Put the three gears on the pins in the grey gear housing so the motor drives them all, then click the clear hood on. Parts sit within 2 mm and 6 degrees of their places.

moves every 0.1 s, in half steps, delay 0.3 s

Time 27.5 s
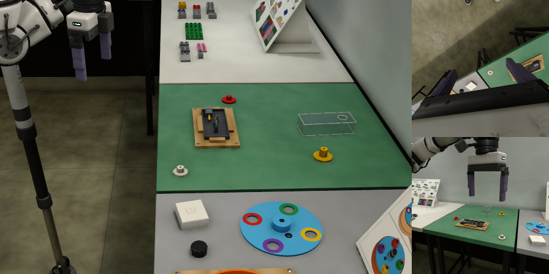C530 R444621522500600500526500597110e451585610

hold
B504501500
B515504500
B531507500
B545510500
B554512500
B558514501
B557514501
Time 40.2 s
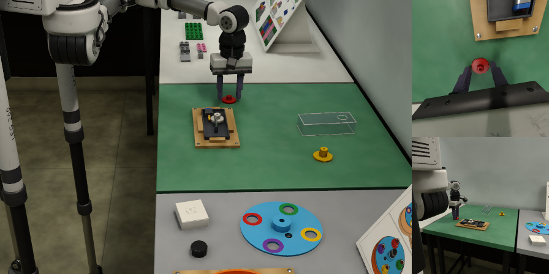C530 R521680608499600500402499481043e443616654

hold
hold
hold
hold
hold
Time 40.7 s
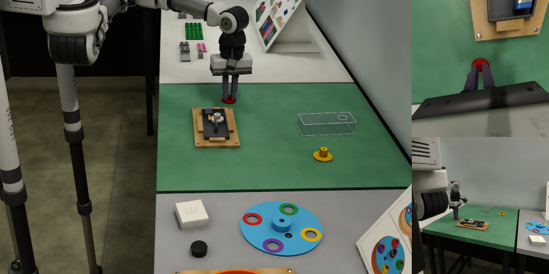C530 R521680608499600500402499481012e444616654

R498502500
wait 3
R500482498
R498460494
R495436476500502500500
R490428454500504500500
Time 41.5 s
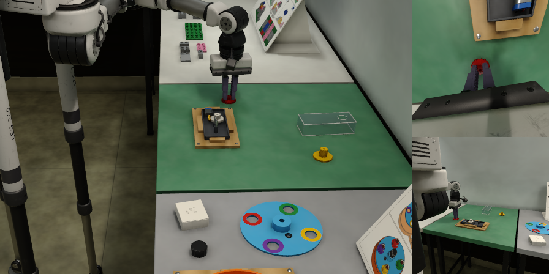C530 R521679608499600500402499481012e443615654

R483440429500508500500
R479464407500510500500
R474484395500510500500
R474496393500508500500
R474504395498508500500
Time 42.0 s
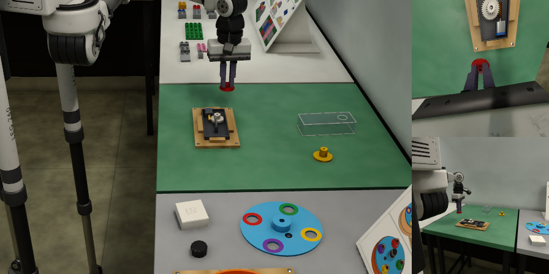C530 R518665596500600500401500485012e446608652

R478508403498508500500
R483514425498506500500
R488520450
R493518476
R498510492500502500500
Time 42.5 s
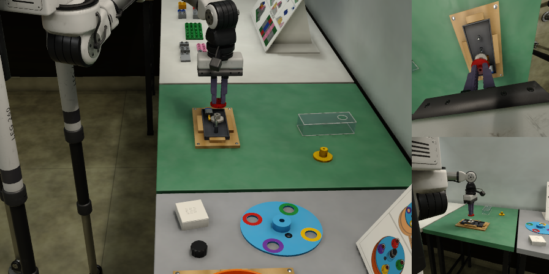C530 R511666568500600501400500493012e464604645

R500504500
R500504500
hold
hold
hold
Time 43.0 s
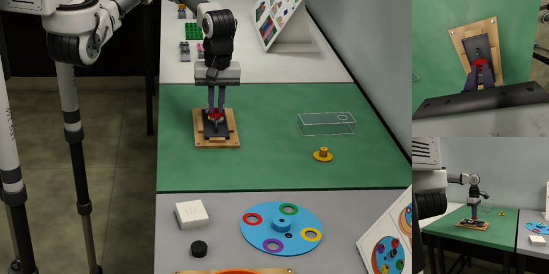C530 R511668565500600500400500494012e466605644

R500504502
R500508502500498500500
R500510500
R500510500
R500510500
R500510500
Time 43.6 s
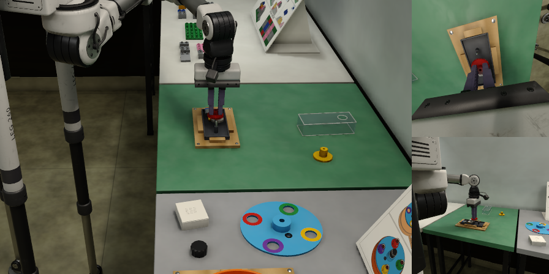C530 R511670566500600500400500493012e466605644

R500514500
R500516500
R500516500
R500512500
hold
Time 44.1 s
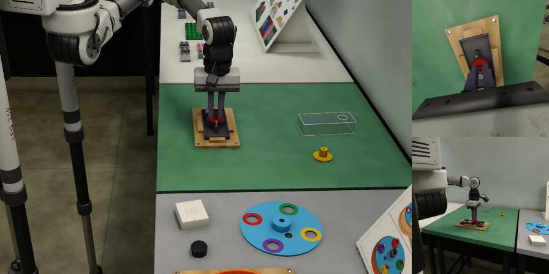C530 R511673566500600500400500493012e467607644

hold
R500504500500500500513
hold
hold
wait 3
R502486500500500500519
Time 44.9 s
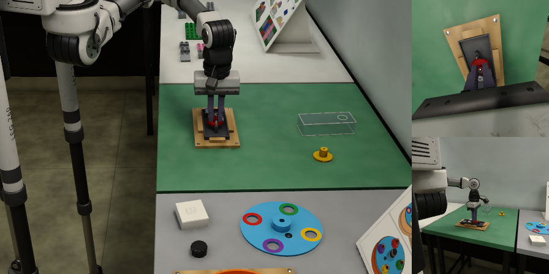C530 R510674565500600500400500493017e467608644

R504462500
R520448493
R547452480
R575468467
R593484459
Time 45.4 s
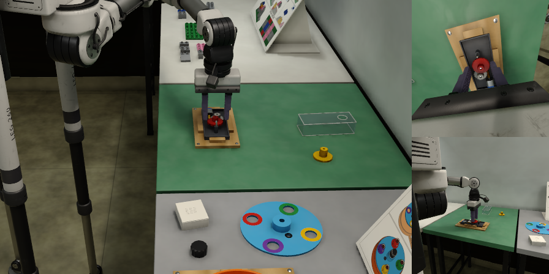C530 R511671565500600500400500493044e467606644

R600494456
R604500456
R604502456
R604502456
R604500456
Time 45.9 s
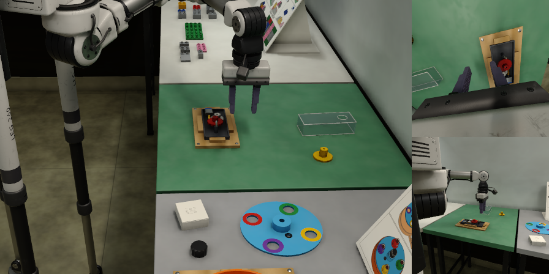C530 R533664556499600500400499493044e485603630

R604502456
R604506456
R600512456
R583520465
R557530476
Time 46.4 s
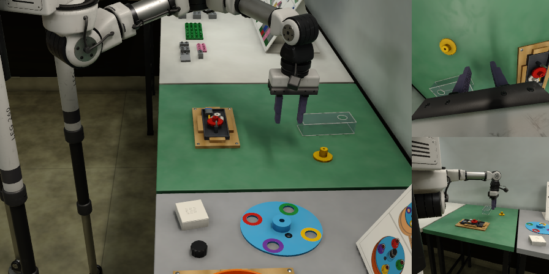C530 R557664545499600500400499493044e499605614

R532530489
R514520495
R504510500
hold
hold
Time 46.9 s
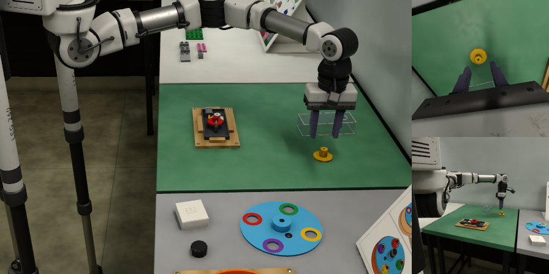C530 R576669537499600500400499493044e509611597

R500502500
hold
hold
hold
R500522494
